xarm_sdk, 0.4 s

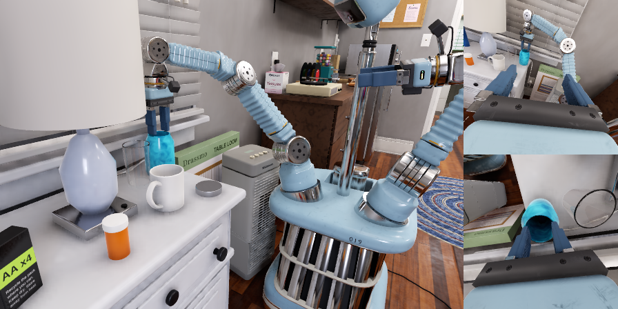R 479 -483 799, 0 0 -100, 100 2 0, 43. L 315 43 973, 10 -98 -15, -99 -11 8, 94. Camera 1058 130 1014, -80 -49 -34, -53 85 2
right.set_servo_cartesian([478.8, -482.9, 799.3, -179.9, -0.2, 90.9])
right.set_gripper_position(392)
left.set_servo_cartesian([315.3, 43.0, 973.4, 150.5, -80.2, -54.4])
left.set_gripper_position(850)

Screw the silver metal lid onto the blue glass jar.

right.set_servo_cartesian([486.1, -410.6, 816.4, -180.0, 0.0, 123.3])
right.set_gripper_position(654)
left.set_servo_cartesian([312.9, -83.1, 963.8, 168.8, -77.3, -54.4])
